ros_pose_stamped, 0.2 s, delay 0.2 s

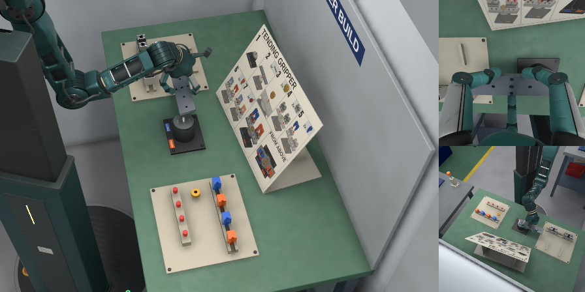R 312 -327 131, 13 -17 -98, -99 6 -14, 55, tips 0 -31 151, 25 15 150, -40 23 153. Base. Camera -945 -680 1548, 59 11 -80, 22 -97 2
pose: {position: {x: 0.3123, y: -0.3266, z: 0.1305}, orientation: {x: 0.676, y: -0.729, z: 0.106, w: 0.008}}
gripper: {position: 0.0545}
thumb: {thumb_x: 0.0000, thumb_y: -0.0312, thumb_z: 0.1507}
index: {index_x: 0.0255, index_y: 0.0147, index_z: 0.1500}
middle: {middle_x: -0.0399, middle_y: 0.0230, middle_z: 0.1526}
base: {forward: 0.0000, left: 0.0000, turn_left: 0.000}

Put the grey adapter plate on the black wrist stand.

pose: {position: {x: 0.2392, y: -0.3488, z: 0.1177}, orientation: {x: 0.677, y: -0.736, z: 0.011, w: 0.000}}
gripper: {position: 0.0398}
thumb: {thumb_x: 0.0000, thumb_y: -0.0253, thumb_z: 0.1488}
index: {index_x: 0.0143, index_y: 0.0087, index_z: 0.1453}
middle: {middle_x: -0.0190, middle_y: 0.0112, middle_z: 0.1469}
